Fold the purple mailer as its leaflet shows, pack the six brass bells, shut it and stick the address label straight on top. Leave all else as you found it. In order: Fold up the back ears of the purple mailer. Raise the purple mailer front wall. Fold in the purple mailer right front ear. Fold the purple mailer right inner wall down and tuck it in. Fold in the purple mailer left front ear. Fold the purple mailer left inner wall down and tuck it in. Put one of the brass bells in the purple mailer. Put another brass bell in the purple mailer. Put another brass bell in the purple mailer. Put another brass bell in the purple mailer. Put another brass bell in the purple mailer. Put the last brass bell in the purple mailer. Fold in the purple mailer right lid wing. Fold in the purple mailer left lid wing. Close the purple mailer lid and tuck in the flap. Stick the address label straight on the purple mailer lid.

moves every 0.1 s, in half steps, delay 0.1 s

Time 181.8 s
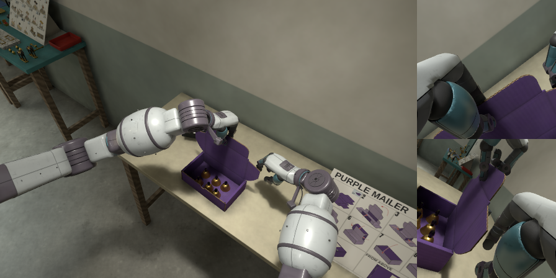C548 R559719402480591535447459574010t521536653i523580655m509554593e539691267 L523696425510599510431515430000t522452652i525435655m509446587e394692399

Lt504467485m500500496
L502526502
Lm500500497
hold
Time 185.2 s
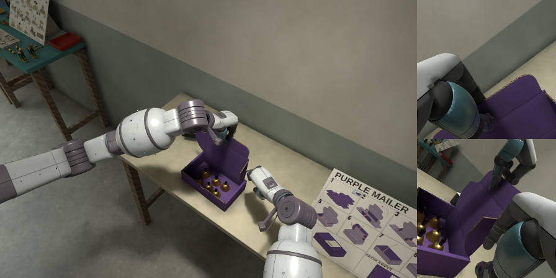C548 R548718390494588546461455580011t521536653i523581655m509554593e537698238 L523696425511599511431515429000t522451652i525435655m509444579e393693399

hold
hold
R502506502
hold
hold
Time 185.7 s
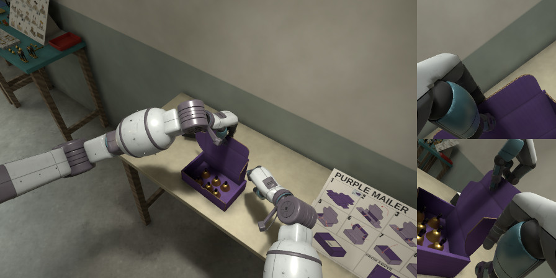C548 R548718390494589546461455581011t521536653i523581655m509554593e537698238 L523696425511599511431515429000t522451652i525435655m509444579e393693399

hold
Rt501497500i500503500 L502522500t502483494i504519493
L500516500t500499500i500501500
Rt500497500 L502510498t499501500i499500500
L504498498t499501500i497501499
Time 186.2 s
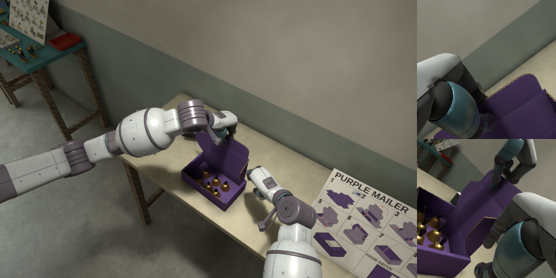C548 R548718390494589546461455581014t522533653i523583655m509554593e537698238 L522696425510599510431515429000t523452652i527433656m509444579e393693399

L502468500t500501499i499500499
R500496500498502502500 L500438500500502500500i499498499
R496472500492512502500 L494424506500508498500t500502499i498492500m500500501
R494448502486524505500 L489434515500514498500t500506500i497483500m500501506
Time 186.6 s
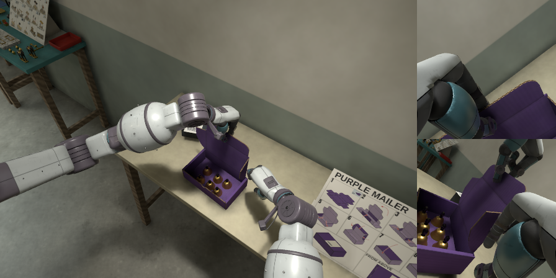C548 R549717390494589545463456582015t521533653i523583655m509554593e538698238 L523688425510599510430514430000t522456653i525435655m509444579e395690400

R494432504482530505500 L480462529502524496500t499511501i497481496m500500507e463476526
R492432506480530505500 L474492539502534492500t500508501i499489499m500501505
R494434508480530505500 L470508546501538490500t500503500i500498500m500500503
R494432508480530505500 L470510546501540490500m500500503
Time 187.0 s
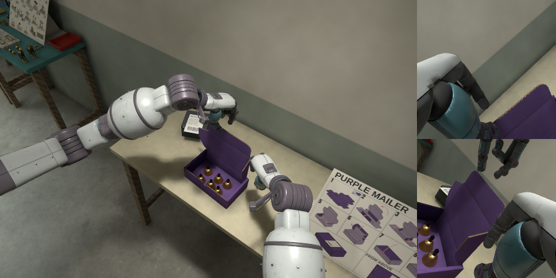C548 R548704391499594534482466593015t521533653i523584655m509554593e543691240 L519681431516598509418518445014t521465653i523417654m509445586e389685405

R494432506482530505500 L470508546501540490500t500499500
R492436508482530505500 L472506546501540490500m499500503
R483446521484530505500 L472508544501540490500m499500503
R474456537488532503500 L470508546499538490500
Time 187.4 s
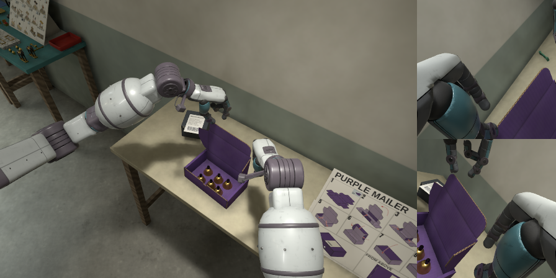C548 R547690392501598522505478597015t521533653i523584655m509554593e546686248 L514682440524597506408525471012t522464653i523419654m509445589e377684408

R461472556492534502500 L470508548499538490500m500500502
R453482567494536500500 L471508550501540490500m500500502
R448490573496536500500 L472508546501540490500
R446490575496536500500 L472506546501538490500
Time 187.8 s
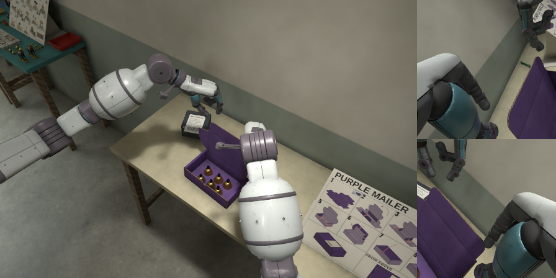C548 R539683403504599516530484594015t521533653i523584655m509554593e544684265 L508683449531595499405531498012t522464653i523419654m508445592e371681410

R446492575498534500500 L474506545501538490500
R448494573498534498500 L474506545502538492500
R453512565498530498500 L472510546502540492500
R463526552498524498500 L474516541502538492500
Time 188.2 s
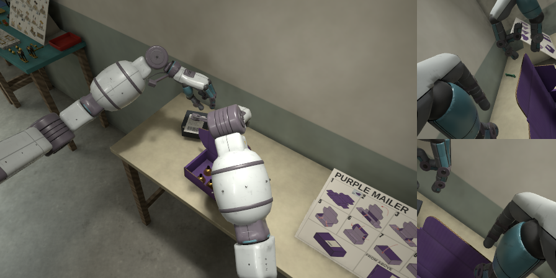C548 R529682418507599513553485584015t521533653i523584655m509554593e535684287 L502683458537593491411538525012t522464653i523419654m508445592e374679412

R478524529 L479550523502528496500
R491510511500504500500 L486584503502518498500
R500502498e504496498 L489606485
L491610478
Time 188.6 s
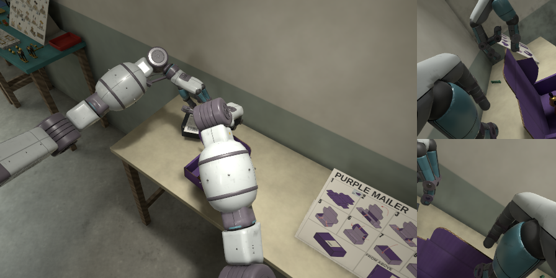C548 R525685424508599511560486579015t521533653i523584655m509554593e529685296 L498696462539591485419541541012t522464653i523419654m508445592e379678411

L491612478
L491608478
L495568486
L500524494
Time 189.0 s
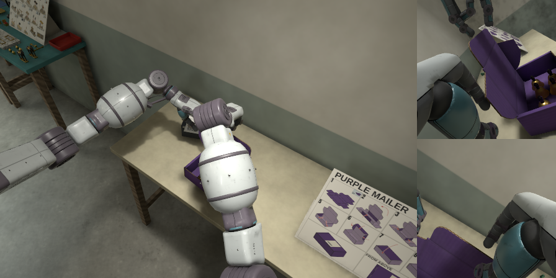C548 R525685423508599511559486579015t521533653i523584655m509554593e530685295 L496718457538591485418541541012t522464653i523419654m508445592e376688405

hold
hold
hold
hold
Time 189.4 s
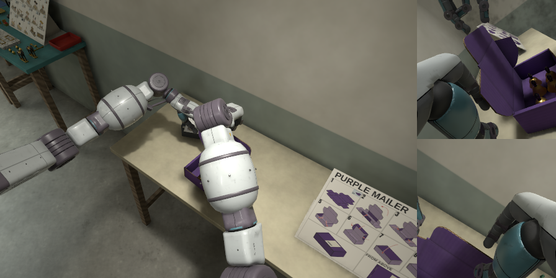C548 R525685423508599511559486579015t521533653i523584655m509554593e530685295 L497718457538591485418541541012t522464653i523419654m508445592e376690404

hold
R498498498
R498498498
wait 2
R513526511500502500500t500502500 L511500509500502500500
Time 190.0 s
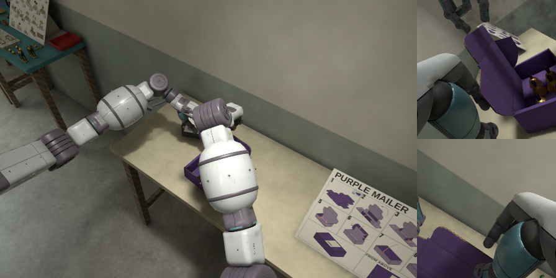C548 R524685423508599512559486579015t521533653i523584655m509554593e530685295 L497718457538591485418541541012t522464653i523419654m508445592e376690404

R525548521500504500500t500506500i500496500 L517500517500504500500
R521558517 L517500515500504500500
R510546507t500505500i500496500 L506502508
R500530500t500504500i500496500
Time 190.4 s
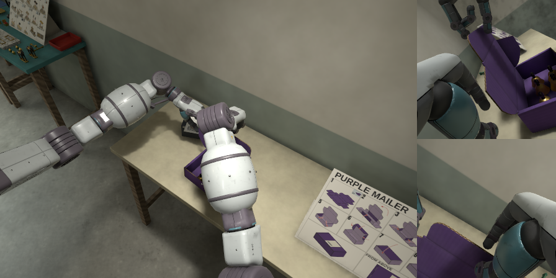C548 R528692426508599511561486578010t521537653i523581655m509554593e528687295 L499719459538591484419541543012t522464653i523419654m508445592e381687405

Rt500504500i500496500
R498502500t500499500i501496500
Ri501496500
Ri500496500
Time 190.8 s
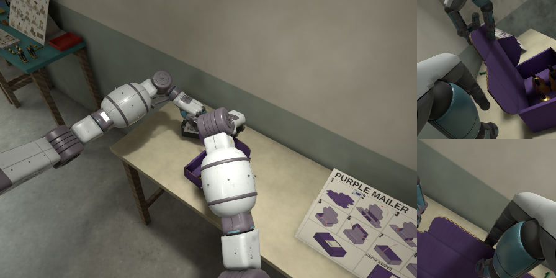C548 R528696426508599511561486578005t521539653i524576655m509554592e528689294 L499718459538591484419541543012t522464653i523419654m508445592e381687405

Ri500496500
Ri500496500
Ri500496500
R500502500i500495500
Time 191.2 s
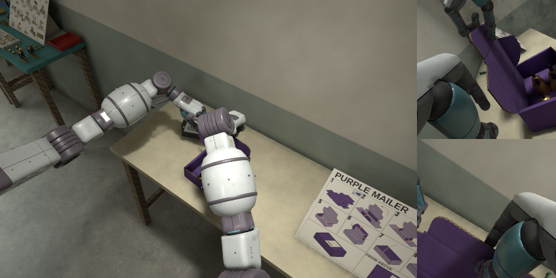C548 R528696426508599511561486578004t521537653i524571655m509554593e528689294 L499718459538591484419541543012t522464653i523419654m508445592e381687405

R500506500i500495500
R500516500t500502500i500498500
R500522500t501511498i501493497m500500499
R500518500t502523493i503482491m500500496
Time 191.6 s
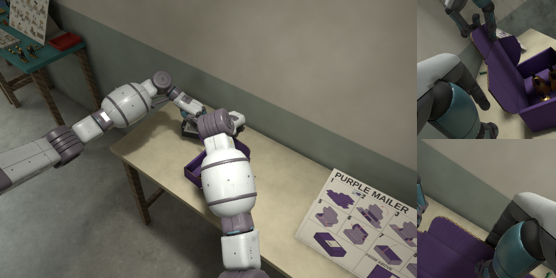C548 R528698426508599511561486578002t521538654i525566655m509554593e527690293 L499718459538591484419541543012t522464653i523419654m508445592e381687405

Rt504533487i506473485
Rt504533486i505475486m500500496
Rm500500496
Rm500500496
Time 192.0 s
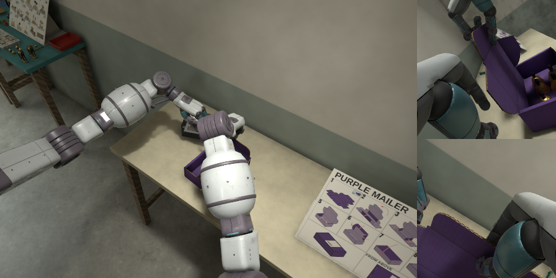C548 R528699426508599511561486578000t522543652i526560652m509556588e527690293 L499718459538591484419541543012t522464653i523419654m508445592e381687405

Ri505475486m500500496
R500508500
R500514500
R500516500m500500496
hold
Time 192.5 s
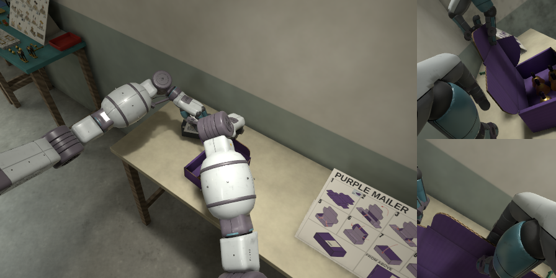C548 R528699426508599511561486578000t522544652i526560652m508557586e527690293 L499718459538591485419541543012t522464653i523419654m508445592e381687405

hold
Rm500500496
hold
L492500492500496500500e472508499
L473500475502492498500
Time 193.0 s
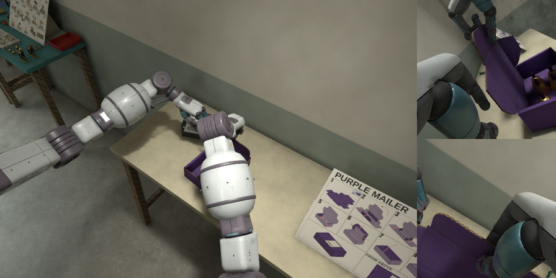C548 R528699426508599511561486578000t522543652i526560652m508558582e527690293 L499718459538591485419541543012t521464653i523419654m508445592e379688405

L458502458504484494500
L459502448506478492500
L473500441508476492500
L491500436507478490500i500501501
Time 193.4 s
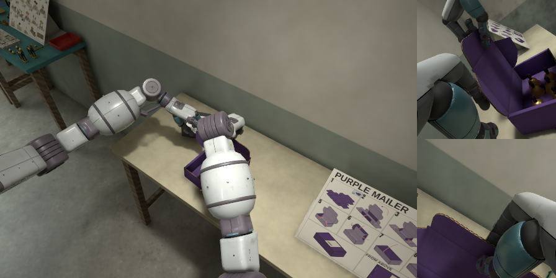C548 R527699426508599511561486578000t522543652i526560652m508558582e527690293 L492718452541591492416542535012t522464653i523419654m508445593e364695401

L509502437507478488500i500501501
L525506441507476488500
L537506450509476485500
R502516502 L548506461511476483500
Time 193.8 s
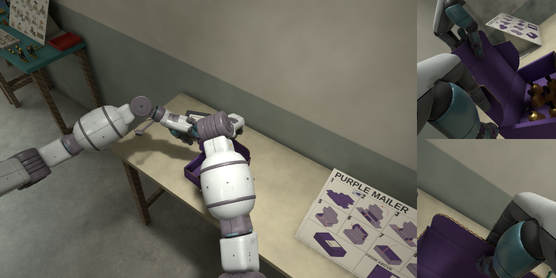C548 R527699426508599511561486578000t522543652i526560652m508558582e527690293 L494718439549587506414547521011t522464653i523421655m508445593e350706390

L555506477513476483500
L560506493513478485500
L532504502i500497500
L482500503496506504500
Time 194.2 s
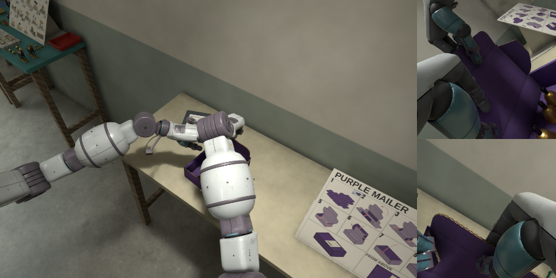C548 R528699426508599511561486578000t522543652i526560652m508558582e527690293 L503719435555581520416553513010t521464653i523423655m508445593e353712384

L445498513491520513500i499496500
L438496531487526517500i499497500
L447500549487528517500
L458498568489526515500i500499500
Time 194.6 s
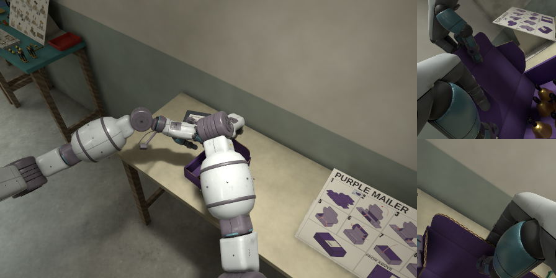C548 R528699426508599511561486578000t522543652i526560652m508558581e527690293 L495718437551585512415549519012t521464653i523419655m508445593e348706390

L471500560491520511500i500501500
L488500533
L499502510
hold
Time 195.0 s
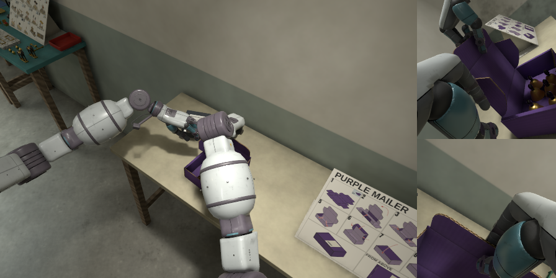C548 R528699426508599511561486578000t522543652i526560652m508558581e527690293 L489718447546589500415545528012t521464653i523419655m508445593e351699396

L502502502500500500500
hold
hold
R500512502t502517495i503487494 L500474502498490508500t500504500i500496500
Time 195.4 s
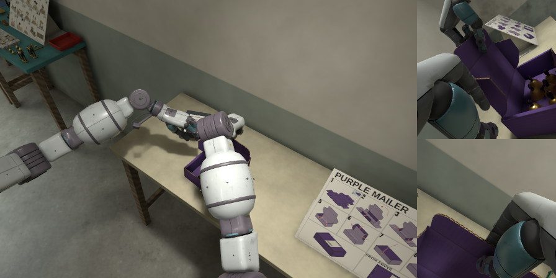C548 R528699426508599511561486578000t522543652i526560652m508558581e527690293 L489718447546589500415544528012t521464653i523419655m508445593e351699397

R500508500t500501500i500499500m500500501 L502448502499478516500t500508500i499493500
R500506500500498498500t500499500i499500500m500500501 L502430502499472520500t500511500i499490500
R498502500i498501500m500500501 L502434500499472520500t500509500i499491500
R500492500t499501499i499501499m500500499e508490500 L500434500499474520500t500506500
